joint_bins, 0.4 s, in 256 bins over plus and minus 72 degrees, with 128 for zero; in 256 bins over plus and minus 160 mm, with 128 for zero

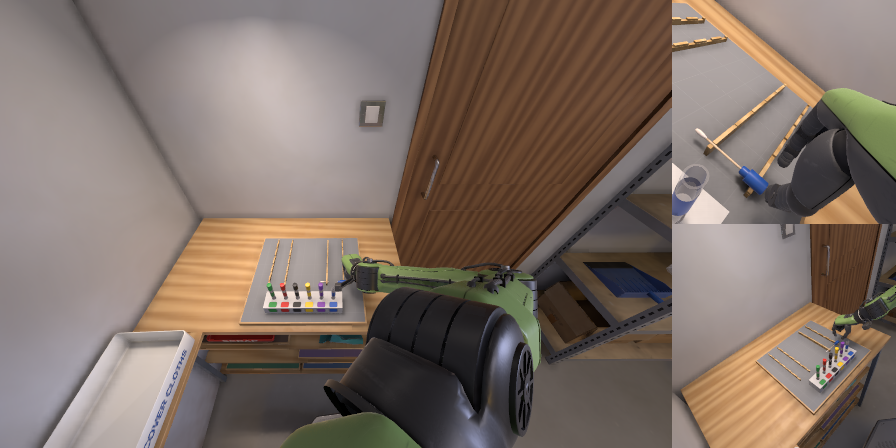R joints -33 53 114 -54 81, 352 -433 72, 11 -4 -99, 77 -62 11, 11, tips 15 28 125, 15 65 126, 6 44 74, -10 40 66. Torso joints 800. Base. Head -51 44. Camera 102 -64 760, 45 -56 -69, -78 -63 0

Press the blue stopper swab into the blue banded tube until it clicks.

132 123 128 116 137 29 128 128 128 128 128 128 128 128 128 128 128 128 128 128 128 128 128 128
